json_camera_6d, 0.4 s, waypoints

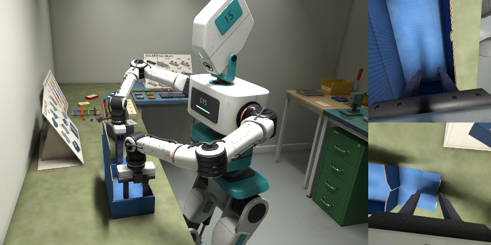R -298 159 1479, -5 95 32, -31 -32 90, 60. L -179 306 1188, -6 93 37, 95 -6 32, 54. Base. Camera 1564, 6 -93 -36
{"right": {"position": [-0.298, 0.159, 1.479], "rotation": [-0.950, 0.057, -0.307, -0.309, -0.320, 0.896], "gripper": 0.060}, "left": {"position": [-0.179, 0.306, 1.188], "rotation": [-0.317, -0.370, 0.873, 0.946, -0.062, 0.317], "gripper": 0.054}, "base": [0.000, 0.000, 0.000]}

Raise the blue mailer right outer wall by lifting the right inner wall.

{"right": {"position": [-0.293, 0.166, 1.458], "rotation": [-0.950, 0.057, -0.307, -0.308, -0.323, 0.895], "gripper": 0.060}, "left": {"position": [-0.179, 0.317, 1.193], "rotation": [-0.316, -0.376, 0.871, 0.947, -0.078, 0.310], "gripper": 0.055}, "base": [0.000, 0.000, -0.001]}
